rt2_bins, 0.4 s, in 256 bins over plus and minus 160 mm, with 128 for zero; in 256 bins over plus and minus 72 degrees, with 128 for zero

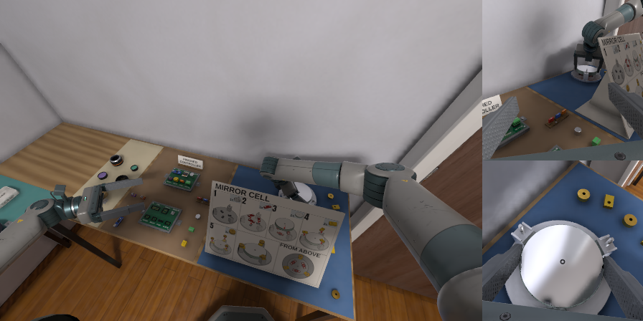R 640 -228 814, 16 -58 -80, -96 -27 0, 113. L 503 378 971, 43 -89 -16, -86 -46 22, 128. Base. Camera 135 6 1569, 67 3 -74, 5 -100 0

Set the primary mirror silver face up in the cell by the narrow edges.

0 127 127 127 128 128 128 50 128 128 128 128 128 128 0 128 128 128
